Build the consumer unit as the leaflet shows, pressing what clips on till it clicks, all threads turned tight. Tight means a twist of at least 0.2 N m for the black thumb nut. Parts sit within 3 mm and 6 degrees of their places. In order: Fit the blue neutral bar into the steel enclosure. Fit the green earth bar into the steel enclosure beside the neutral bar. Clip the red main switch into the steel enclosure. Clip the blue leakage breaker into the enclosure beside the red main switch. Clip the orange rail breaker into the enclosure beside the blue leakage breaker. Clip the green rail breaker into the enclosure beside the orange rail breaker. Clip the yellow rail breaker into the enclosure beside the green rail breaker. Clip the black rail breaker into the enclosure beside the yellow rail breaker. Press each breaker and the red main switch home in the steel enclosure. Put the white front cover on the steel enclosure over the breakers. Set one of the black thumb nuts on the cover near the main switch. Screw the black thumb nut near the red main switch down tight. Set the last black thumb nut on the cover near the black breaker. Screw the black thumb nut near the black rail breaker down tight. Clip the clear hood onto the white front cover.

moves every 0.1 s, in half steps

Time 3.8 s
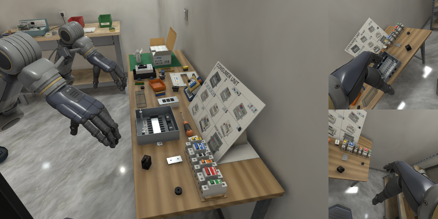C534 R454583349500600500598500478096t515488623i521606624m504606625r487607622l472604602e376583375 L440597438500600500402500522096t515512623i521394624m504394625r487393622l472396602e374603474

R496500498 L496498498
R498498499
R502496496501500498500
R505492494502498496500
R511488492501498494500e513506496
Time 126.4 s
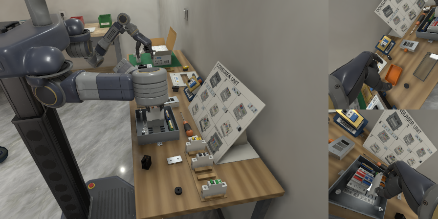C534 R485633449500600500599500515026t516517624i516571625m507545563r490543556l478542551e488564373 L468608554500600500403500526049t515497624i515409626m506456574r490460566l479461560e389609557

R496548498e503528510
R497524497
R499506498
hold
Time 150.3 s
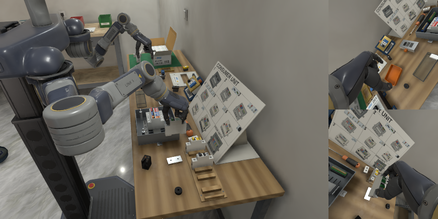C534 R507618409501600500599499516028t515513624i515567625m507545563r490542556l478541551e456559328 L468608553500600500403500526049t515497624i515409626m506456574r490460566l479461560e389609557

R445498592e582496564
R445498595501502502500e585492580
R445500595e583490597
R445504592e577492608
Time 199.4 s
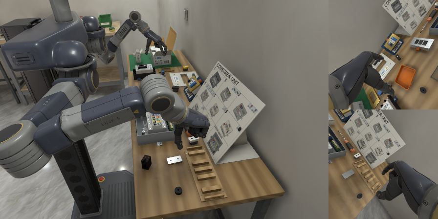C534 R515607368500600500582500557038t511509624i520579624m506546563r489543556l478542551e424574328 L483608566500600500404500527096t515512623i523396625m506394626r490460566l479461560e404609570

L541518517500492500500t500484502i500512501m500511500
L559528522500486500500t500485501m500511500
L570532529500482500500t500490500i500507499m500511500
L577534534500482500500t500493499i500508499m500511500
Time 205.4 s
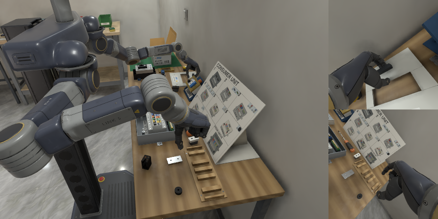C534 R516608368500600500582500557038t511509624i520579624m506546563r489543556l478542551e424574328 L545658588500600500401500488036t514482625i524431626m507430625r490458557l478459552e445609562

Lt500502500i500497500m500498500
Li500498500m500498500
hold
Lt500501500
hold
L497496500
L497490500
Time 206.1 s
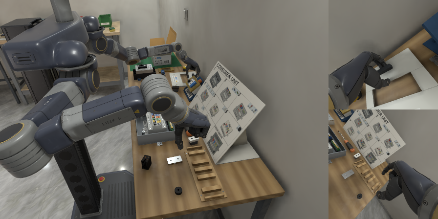C534 R516608368500600500582500557038t511509624i520579624m506546563r489543556l478542551e424574328 L545658588500600500401500488040t514483625i524429626m507428625r490458557l478460552e445609562

L498484501t500499500i500498500r500500502l501500502
L498482501t501498500m500499500l501501504
L497486500t501497500r500501506l501501503
Lr500500504l500500502
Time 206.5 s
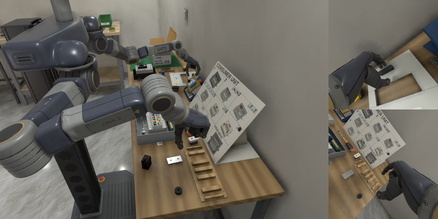C534 R516608368500600500582500557038t511509624i520579624m506546563r489543556l478542551e424574328 L545655588501600500401500488040t515482625i524427626m507427625r490459560l479461555e445608563

Lr500500503l500500502
Lt500499500r500500502
Lr500500502l500500502
L500498500500502500500t500494500i500506500m500505500r500501503l501500503
L503498500500506500500
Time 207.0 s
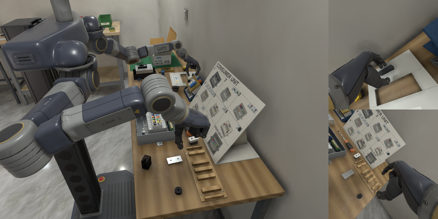C534 R516608368500600500582500557038t511509624i520579624m506546563r489543556l478542551e424574328 L545655588500600500401500488036t515479625i524428626m507428625r490459565l478461558e445608563

L506498500500506500500t500495500m500504500
L506498500t501494499i499503499m500502499r500500499l500500499
Lt500499500i500501500m499500500r500500499l500501500
Lm500501500r500499500
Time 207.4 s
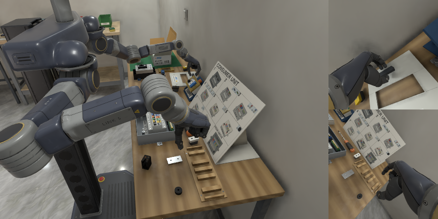C534 R516608368500600500582500557038t511509624i520579624m506546563r489543556l478542551e424574328 L546654588500600500400500491025t515473624i524433625m506433625r490460566l479462560e447606562

Li500499500r500500501
hold
Ll500499500
L499504498
L499510498
L497514500
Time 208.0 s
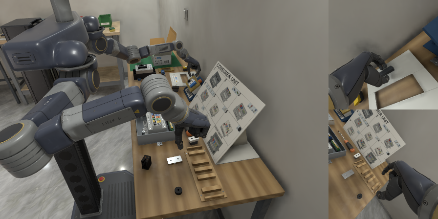C534 R516608368500600500582500557038t511509624i520579624m506546563r489543556l478542551e424574328 L546656588500600500400500491026t515474625i524433625m507433625r490460566l478461560e447607562

L497514500
L500508500
L500502500
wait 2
L500498500t500494500i500504501m500504501
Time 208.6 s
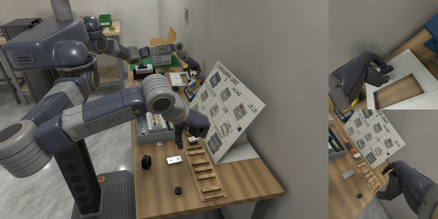C534 R516608368500600500582500557038t511509624i520579624m506546563r489543556l478542551e424574328 L546658588500600500400500491026t515474625i524433625m507433625r490460566l478461560e447607561

hold
Lt500494500i500505500m500505500
Lt500495500i500507500m500506500
Lt500495500i500507500m500506500
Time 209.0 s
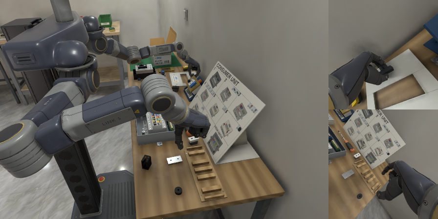C534 R516608368500600500582500557038t511509624i520579624m506546563r489543556l478542551e424574328 L547658588500600500400500491013t515467625i524439626m507439626r490460566l478461560e447607561

Lt500495500i500507500m500501500
L497496500t500494498i500504498m499503498r500500499
L497480500t501486495i499506497m499506497r500500497l501500498
L497456500t502479492i498509496m499510496
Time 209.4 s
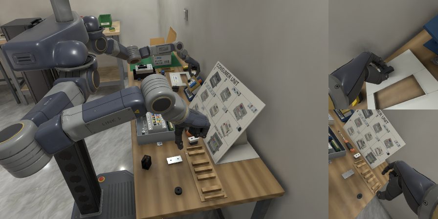C534 R516608368500600500582500557038t511509624i520579624m506546563r489543556l478542551e424574328 L546656588500600500400500491010t515466625i524441626m506441625r490460565l479461559e447607562

L492430499500500503500t502479492i498510496m500509496r500500497l501500497
L485412498499500508500t502478492i498511496m500510496r500500497e498458523
L480402496499500511500r500500497l501500498
L478400496499500511500i498510497m499509497r500500497l500500498
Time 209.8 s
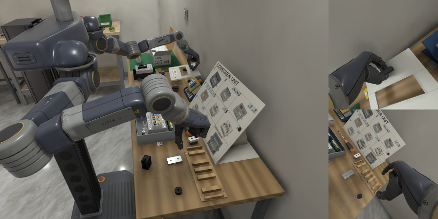C534 R516608368500600500582500557038t511509624i520579624m506546563r489543556l478542551e424574328 L544639588496600500401495491009t515466625i524442625m507442625r490460562l479461556e447599566

L479408497498500510500
L483418496498500510500r500499497l500500498
L492436497
L496454498r500499498l500499498
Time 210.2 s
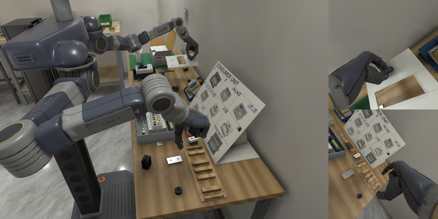C534 R516608368500600500582500557038t511509624i520579624m506546563r489543556l478542551e424574328 L541621587490599499401490491009t515466625i524443626m506442625r490459558l479460554e449591569

L497476500
hold
Lr499499499l500499499
hold
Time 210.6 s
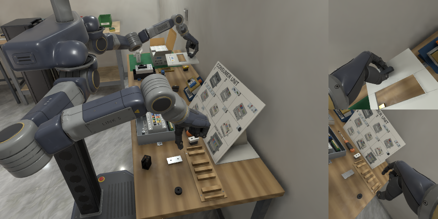C534 R516608368500600500582500557038t511509624i520579624m506546563r489543556l478542551e424574328 L541619587489599499401489491009t515466625i524443626m506442625r490459557l478459552e449589569

L497498500
Lm500508496r500499499l500499499 B493502500
B479505500
B465509499
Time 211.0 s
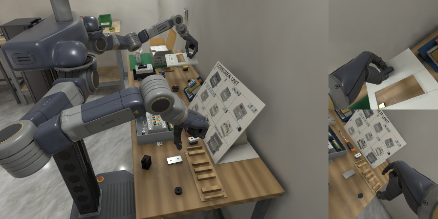C534 R514608369499600500582500557038t511509624i520579624m506546563r489543556l478542551e420574328 L538620587489599499401489491009t515466625i524443626m507442625r490458556l478458551e445589569

B454512499
B447514499
B443515499
B445514499
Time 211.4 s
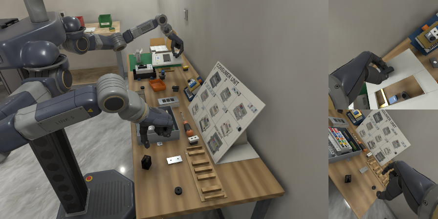C534 R488607370500600500583499556038t511509624i520579624m506546563r489543556l478542551e396574330 L513618589490599499401490491009t515466625i524443626m507442625r490458556l478458551e422589571

B451512499
B461510500
B473507500
B487503500
